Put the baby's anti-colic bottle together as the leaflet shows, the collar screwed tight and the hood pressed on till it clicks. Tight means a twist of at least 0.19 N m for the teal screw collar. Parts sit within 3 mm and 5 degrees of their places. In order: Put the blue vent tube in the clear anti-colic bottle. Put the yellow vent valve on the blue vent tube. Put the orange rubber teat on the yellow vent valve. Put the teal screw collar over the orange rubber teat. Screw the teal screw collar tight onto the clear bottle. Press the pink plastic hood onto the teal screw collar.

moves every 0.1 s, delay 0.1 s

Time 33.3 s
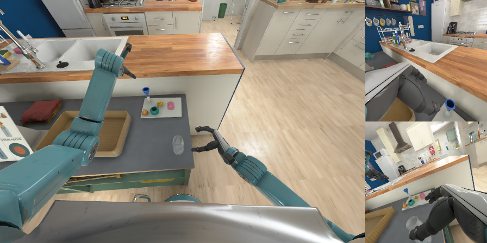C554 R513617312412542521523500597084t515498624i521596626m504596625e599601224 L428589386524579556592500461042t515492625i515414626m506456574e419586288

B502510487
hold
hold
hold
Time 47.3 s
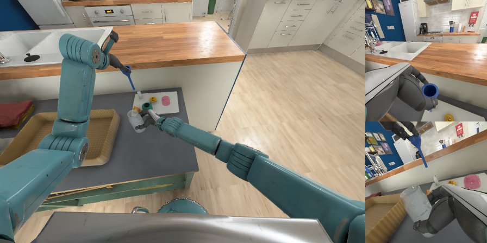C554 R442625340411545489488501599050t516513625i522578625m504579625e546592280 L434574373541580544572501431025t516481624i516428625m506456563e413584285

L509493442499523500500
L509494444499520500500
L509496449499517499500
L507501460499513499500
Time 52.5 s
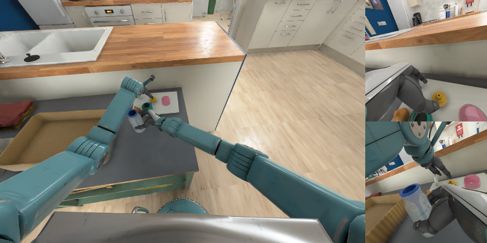C554 R442625340411545489488501599050t516513624i522578625m505579625e545592280 L446620386532588535573500432037t515489624i515418625m506456574e426590284

hold
hold
L503508503t500497500i500503500
L506516506t500492500i500508500
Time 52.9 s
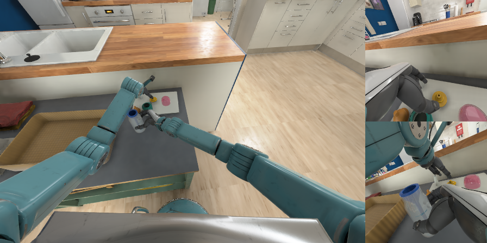C554 R442625340411545489488501599050t516513624i522578625m505579625e545592280 L446621387532588535573500432037t515489624i515418625m506456574e426590284

L508519507t500488500i500512500
L508518506t499497500i500504500
L506515505t500496499i501504499m500500499
L504511505t499500500i500502500m500500501
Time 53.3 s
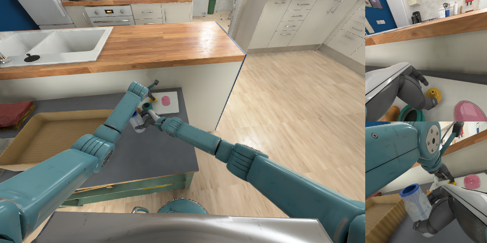C554 R442625340411545489488501599050t516513624i522578625m505579625e545592280 L449629389532588535573500432024t515481624i515427625m506456574e430589285

L502507503t500497500i500504500
Lt500497500m500500501
L500501500t500499500i500501500
Lt501493499i501506499m500500498
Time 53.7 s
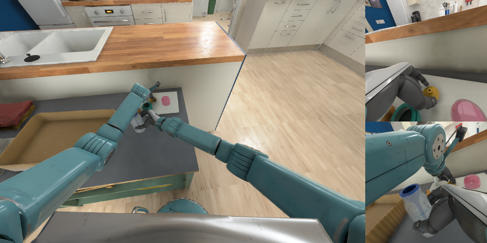C554 R442625340411545489488501599050t516513624i522578625m505579625e545592280 L450631390532588535573500432020t515478624i515430625m506457575e432589286

Lt500500501i500501500m500500499
Lt500495499i500505499m500500499
Lt499501500i499498500m500500501
hold
Lt500499501i500500501
Lt500497501i500503501
Lt500496500
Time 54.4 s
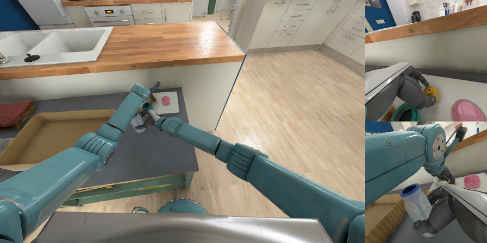C554 R442625340411545489488501599050t516513624i522578625m505579625e545592280 L450631390532588535573500432016t515475624i515432625m506457574e432589286

Lt500494500i500505500
Lt500494500i500506500
Li500506500
Lt500495500i501506500
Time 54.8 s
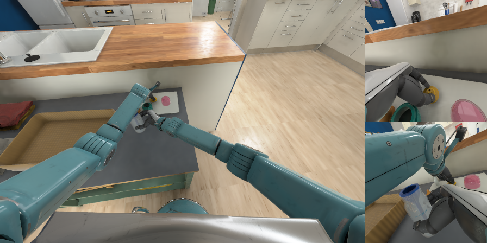C554 R442625340411545489488501599050t516513624i522578625m505579625e545592280 L450631390532588535573500432008t515469625i515437626m506457574e432589286

Lt500499500
Lt500495498i501506498m500500499
Lt500494498i500506498m500500497
L500499500
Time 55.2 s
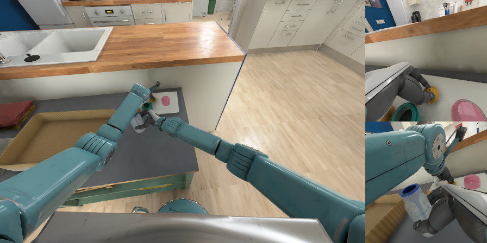C554 R442625340411545489488501599050t516513624i522578625m505579625e545592280 L450631390532588535573500432004t515467625i516441626m506457574e432589286

L500489499m500500497
L500477496i501505499m500500497
L497464488m500500497e482502495
L495456478e476504492
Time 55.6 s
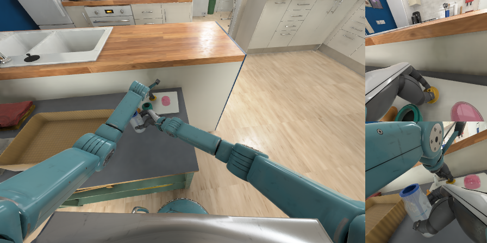C554 R442625340411545489488501599050t516513624i522578625m505579625e545592280 L450626390532588535573500432002t515466624i516442626m506456570e431589286

L494454469t501494499i501506498m500500498e477506488
L493457463t501493498i501507497m500500497e479507486
L491462458t501492498i501508497e478508484
L489469453t500491497i501508497m500500497e478508481
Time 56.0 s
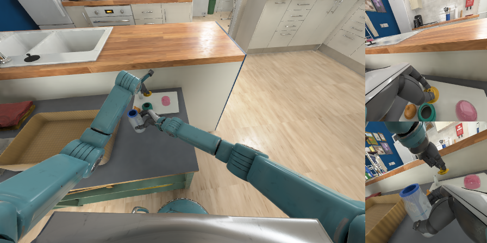C554 R442625340411545489488501599050t516513624i522578625m505579625e545592280 L448607377532588536573501432002t515466624i516442626m506456568e421591281

L489476449t500490497i501509497m500500497e475507478
L488483446e473506476
L489491447t501490497m500499498e476508473
L490496452e480508472
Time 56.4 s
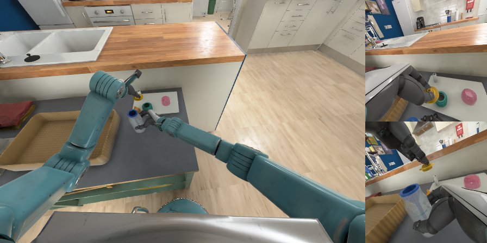C554 R442625340411545489488501599050t516513624i522578625m505579625e545592280 L444597359532588536573501432002t515466624i516442625m507456564e411595271

L493503464
L495509478
L497509490t501492498i501508498
L499505497t501495499i501505499
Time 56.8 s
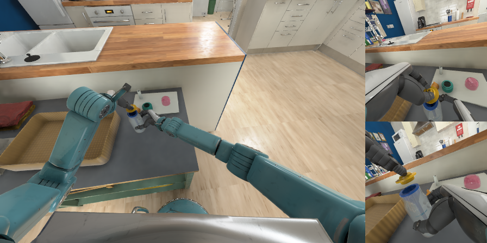C554 R442625340411545489488501599050t516513624i522578625m505579625e546592280 L440597340532588535573501432002t515466624i516442625m507455563e404598260

Lt501496499m500501502
Lm500501503
Lm500501503
Lm500500503
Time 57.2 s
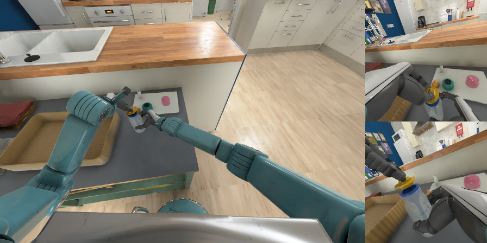C554 R442625340411545489488501599050t516513624i522578625m505579625e545592280 L440598339532588535573500432002t515466624i516442626m507456565e404598259

hold
hold
L500505501
L499509501
L499509500
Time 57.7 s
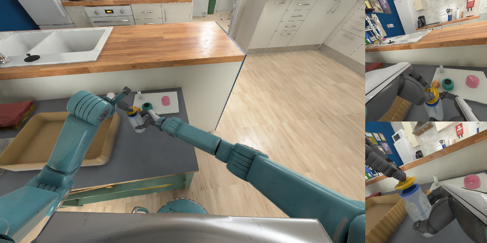C554 R442625340411545489488501599050t516513624i522578625m505579625e545592280 L440598339532588535573500432002t515466624i516442626m507456567e404598259

L500507500
L500505500
L500503500
hold
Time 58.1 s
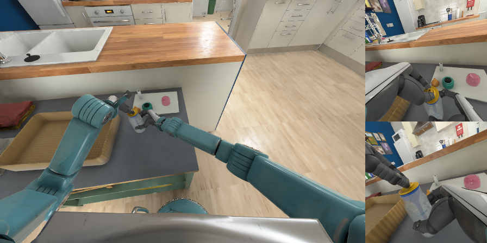C554 R442625340411545489488501599050t516513624i522578625m505579625e545592280 L440601339532588535573500432002t515466624i516442626m507456567e404599257

hold
hold
L500501500500499500500t500497499i500502499
Lt499500500i500501500
Lt500501500i500499500
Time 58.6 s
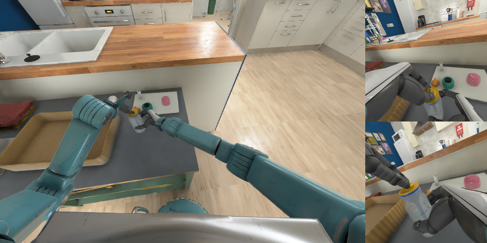C554 R442625340411545489488501599050t516513624i522578625m505579625e545592280 L440602339532588535573501432003t515467625i516442626m507456567e404599257

Lt500502500i500498500
Lt500503500i500497500
L499499500t500503500i499497500
L496490497t500509500i499490500m500500502
L493481494500501500500i499490500m500501504
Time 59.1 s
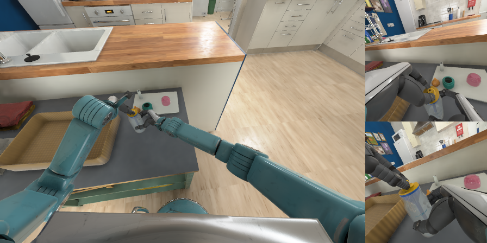C554 R442625340411545489488501599050t516513624i522578625m505579625e545592280 L439601339532588535574500432008t515470625i516439626m507456568e404599256

L489479498501502500500m500500505
L487484507501503499500t500502500m500501503
L484495522501504499500m500500502
L482507534502505498500m499500502
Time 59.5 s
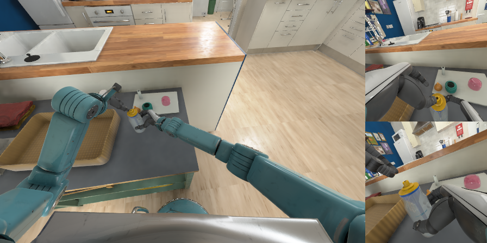C554 R442625340411545489488501599050t516513624i522578625m505579625e545592280 L435594340534587535571501430019t515477625i515430626m507457572e401597258

L481521539502506497500e492495500
L481532539502507497500
L483540534503506498500
L486543528503505498500
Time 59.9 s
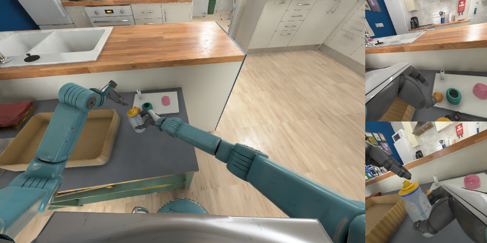C554 R442625340411545489488501599050t516513624i522578625m505579625e546592280 L427604356540585533564500423019t515477625i515429626m506457574e398595259

L490538521502504498500
L492528515
L496516509501501500500
L499507504
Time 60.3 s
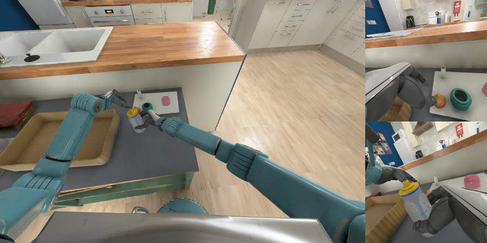C554 R442625340411545489488501599050t516513624i522578625m505579625e545592280 L423618364544584533560500420019t515477625i515429626m506457574e399596259

hold
hold
hold
L504508503
L509515507
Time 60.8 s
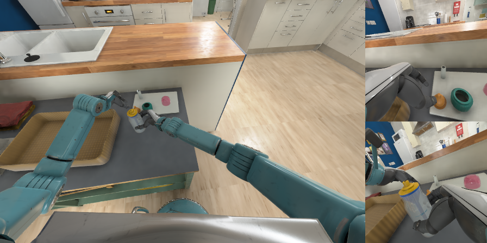C554 R442625340411545489488501599050t516513624i522578625m505579625e545592280 L423619365544584533560500420019t515477625i515429626m506457574e400596259

L510518508
L510518508
L508515506
L506511504
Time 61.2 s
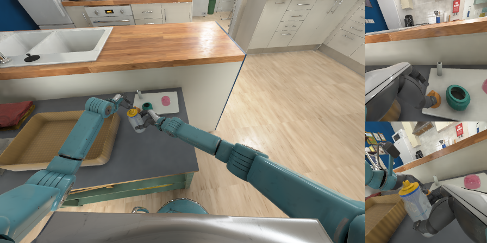C554 R442625340411545489488501599050t516513624i522578625m505579625e546592280 L427626368544584533560500420019t515477625i515429626m506457574e405598261

L503507503
hold
hold
L500500500
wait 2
Lt500494500i500507500
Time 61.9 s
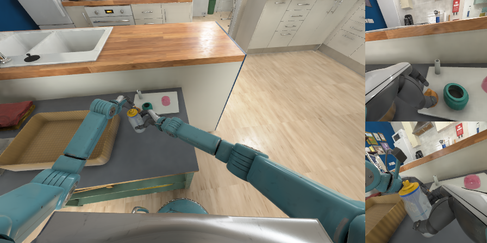C554 R442625340411545489488501599050t516513624i522578625m505579625e545592280 L428629369543584533560500420019t515477625i515429626m506457574e407598262

hold
Lt500494500i500507500
Lt500495500i500507500
Lt500495500i501507500
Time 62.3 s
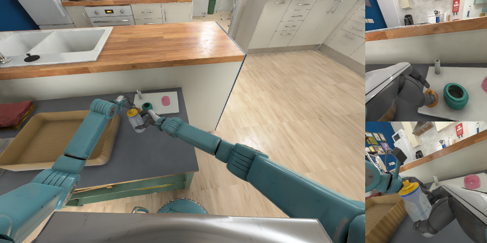C554 R442625340411545489488501599050t516513624i522578625m505579625e545592280 L428629369544584533560500420010t515471625i515436626m506457574e407598262

Lt500496500i501507500
Lt500495500i501508500
Lt500495500i501507500
Lt500497499i500504498
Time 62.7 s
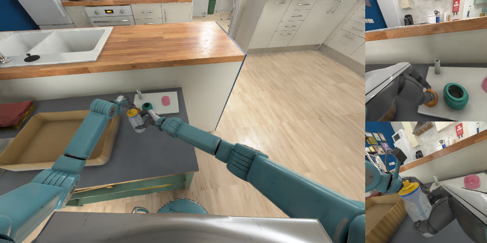C554 R442625340411545489488501599050t516513624i522578625m505579625e545592280 L428629369544584533560500420003t515467625i516443627m506457574e407598262

Lt500493498i501508497m501500498
Lt501489496i501509496m501500497
Li501507497
L500495499t501489496i501506497m500500497
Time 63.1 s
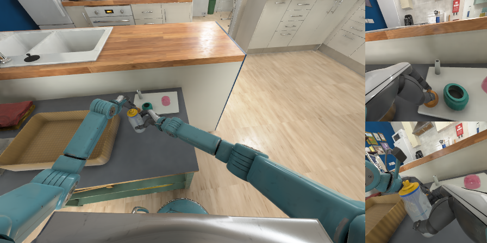C554 R442625340411545489488501599050t516513624i522578625m505579625e545592280 L428629369544584533560501420002t515468625i516447626m507456572e407598262

L501483499i501505497m500500497
L501468496e491494503
L503455492t502488497m500500497e488491503
L505447487
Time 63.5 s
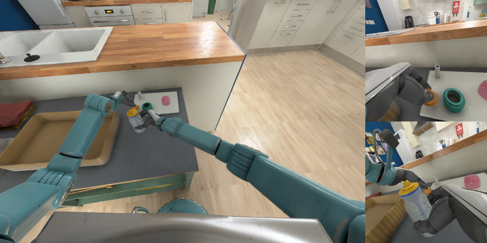C554 R442625340411545489488501599050t516513624i522578625m505579625e545592280 L429619367543584533560501420000t515466624i516445626m507456569e405597262

L507445483t501492498i501509497m500500497
L509449476
L513455468m500500497
L516467460
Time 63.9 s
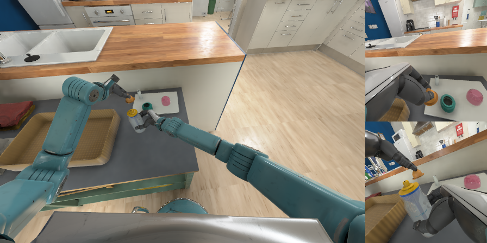C554 R442625340411545489488501599050t516513624i522578625m505579625e545592280 L432596359543584534560501420000t515465624i516445626m507456566e401594264

L517481456
L514494461m500499498e495505484
L510505473e496505484
L506510485
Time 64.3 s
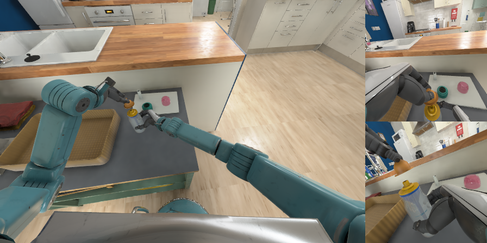C554 R442625340411545489488501599050t516513624i522578625m505579625e545592280 L438589343543584534560501420000t515465624i516445626m507456564e399595260

hold
L501503499
hold
hold
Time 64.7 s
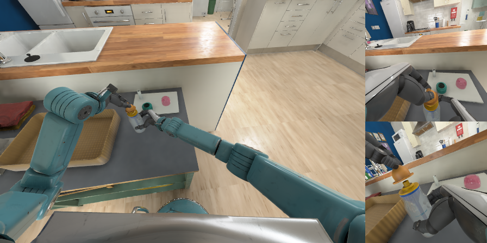C554 R442625340411545489488501599050t516513624i522578625m505579625e545592280 L440592339543584533560501420000t515465624i516445626m507455563e399596256

hold
L500506502498500503500
L501512502496500505500
L501513501
L500511501
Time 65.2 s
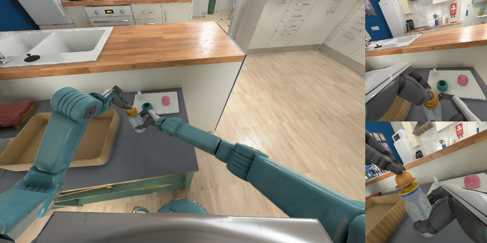C554 R442625340411545489488501599050t516513624i522578625m505579625e545592280 L440595340540586531560500420000t515465624i516445626m507455563e399596257

L500507500
L500505500
hold
hold
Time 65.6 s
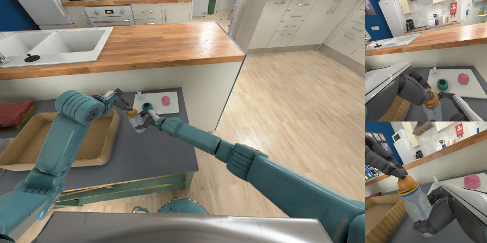C554 R442626340411545489488501599050t516513624i522578625m505579625e545592280 L440597340540587530560501420000t516465624i516445626m507455563e399597256

hold
Lt501496499i501504499
L500502500500499500500t500499500i500499500
Lt500501500
Lt500502500i500498500
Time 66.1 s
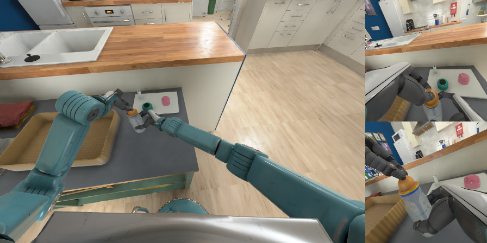C554 R442625340411545489488501599050t516513624i522578625m505579625e545592280 L440598340540587531560501420002t516466624i516445626m507455563e399597256

Lt500502500i500498500
L500499500t500503500i499497500
L495489497499500501500t499509500i498487500m500501504
L491479495t499515500i498481499
L493479503498499502500t500517500i500480500m500501508
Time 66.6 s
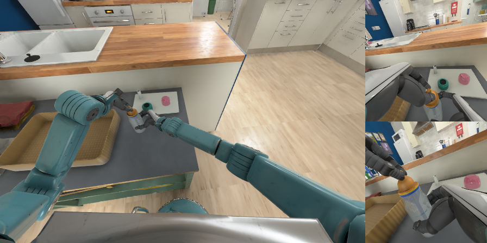C554 R442625340411545489488501599050t516513624i522578625m505579625e545592280 L439596339539587530561501421008t515471624i516440626m507455563e399596256

L499485517496497505500t500518500i500482500
L507495535493493508500t500518500i500484500m499500506
L513505548490490511500t500517500i500485500m499500504
L515519552487487514500t500510500
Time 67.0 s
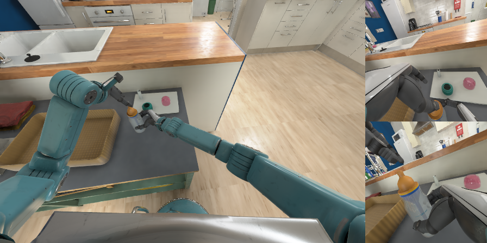C554 R442625340411545489488501599050t516513624i522578625m505579625e545592280 L438590346531591527565500424041t515492625i515416626m507457571e403592269

L515531550485486515500t500503500
L512542542486487513500i500498500
L509548534488489511500t500499500e539484525
L506546524492492508500e532488516
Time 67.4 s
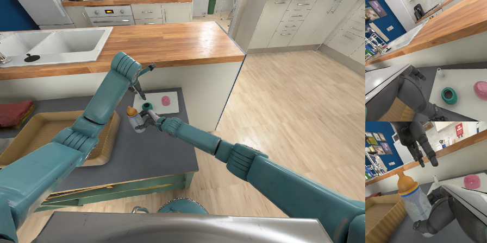C554 R442625340411545489488501599050t516513624i522578625m505579625e545592280 L443602366509599510578499438055t515501625i515406626m506457574e421583289

L504538516495495505500e525492510
L503524508498497503500
L501511504
L501504501500500500500
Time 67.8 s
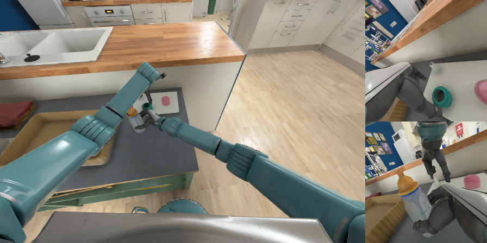C554 R442625340411545489488501599050t516513624i522578625m505579625e545592280 L445617373500600500584500445055t515501625i515406626m506457574e432578294

L500502500
hold
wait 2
Lt500501500i501499500m500500503
Lt500504500i502495500m500498518
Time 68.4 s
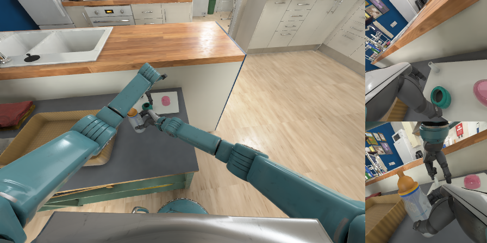C554 R442625340411545489488501599050t516513624i522578625m505579625e545592280 L445618374500600500584500445055t515501625i515406626m506457574e433578294

Lt500508499i504492499m499479540
Lt500510498i505491498m498455545
Lm499445533
Lt500505499i503496499m500461514
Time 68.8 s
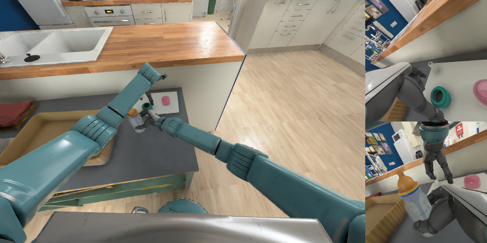C554 R442625340411545489488501599050t516513624i522578625m505579625e545592280 L445619374500600500584500445081t515509623i519397624m504429619e433578294

Li501498500m500477501
Lm500489499
Lm500493499
hold
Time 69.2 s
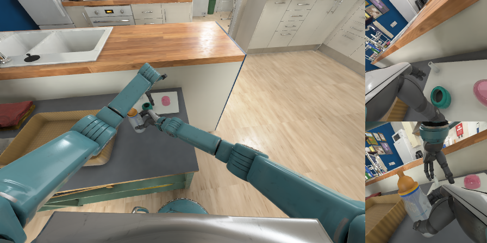C554 R442625340411545489488501599050t516513624i522578625m505579625e545592280 L445619374500600500584500445096t515512623i521394624m504397625e433578294

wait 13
L500511500t500493501i500506501m500502500
L500521499t500490501i500509501m500508500
L500527499t500491501i500508501m500512500
L501526500t500493500i500506500m500511500
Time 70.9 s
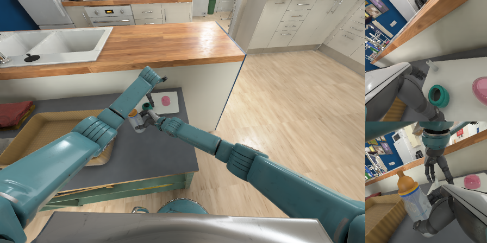C554 R442625340411545489488501599050t516513624i522578625m505579625e545592280 L445623373500600500584500445094t515507624i521400625m504397625e434579294

L501522500t500495500i500505500m500505500
L500515500i500502500m500500501
L499508500t500492501i500505501m500502500
L500504500t500499500i500501500m500502500
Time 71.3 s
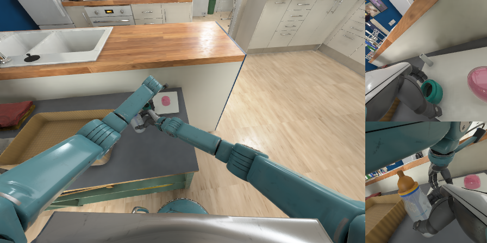C554 R442625340411545489488501599050t516513624i522578625m505579625e545592280 L445632373500600500584500445078t515499624i521407625m504406625e436581292

hold
Lt500503500
hold
hold
hold
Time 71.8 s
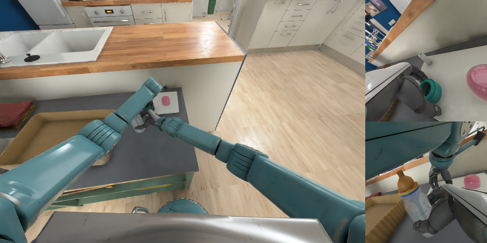C554 R442625340411545489488501599050t516513624i522578625m505579625e545592280 L445633373500600500584500445076t515499625i521408625m504408625e436581292

hold
Lt500496500i500505500m500505500
hold
Lt500496500i500505500m500505500
Lt500496500i500505500m500505500
Lt500496500i500505500m500505500
Lt500496500i500505500m500505500
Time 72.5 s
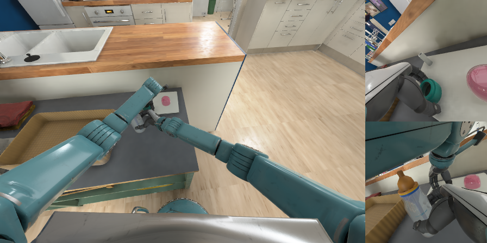C554 R442625340411545489488501599050t516513624i522578625m505579625e545592280 L445633373500600500584500445066t515495625i521413625m504414625e436581292

Lt500496500i500505500m500505500
Lt500496500i500505500m500505500
Lt500496500i500505500m500505500
Lt500501500i501500500m500505500
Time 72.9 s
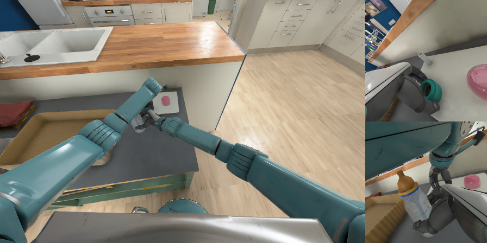C554 R442625340411545489488501599050t516513624i522578625m505579625e545592280 L445633373500600500584500445056t515490625i521419625m504420625e436581292

Lt500501500i500499500m500502500
Lt500495500i500503500
Lt501488499i499507499m500502499
Lt501484499i500509499m500503499
L500493501t501486499m500504499
L499480501500502500500t500485499i500510499m500506499
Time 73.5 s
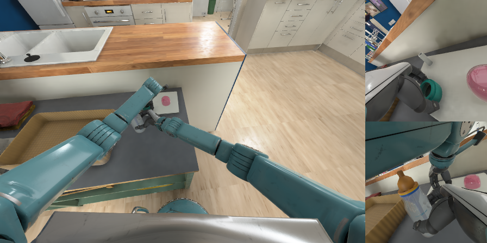C554 R442625340411545489488501599050t516513624i522578625m505579625e545592280 L445633373500600500584500445053t515489624i521421625m504422625e436581292

L498463501500507500500
L497448499500513500500e475493502
L496441492500519500500
L495441480500525500500
